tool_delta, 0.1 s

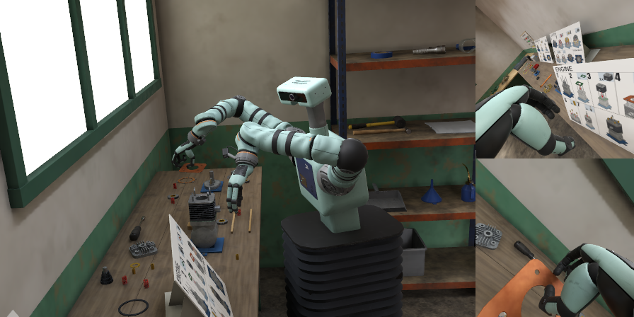R -250 625 2046, 0 100 1, -99 -1 16, 10, tips 14 24 91, 14 55 92, 6 38 52. L -42 555 1428, -8 100 -4, 30 6 95, 40, tips 13 -13 105, 18 -66 105, 4 -66 105. Base. Camera 886, -2 28 96, 100 7 0

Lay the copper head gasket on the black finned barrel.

R526484499501501497490t500510495i501492496m500500500 L500500500500500500499t500501500i500500500m500500500 B500500500
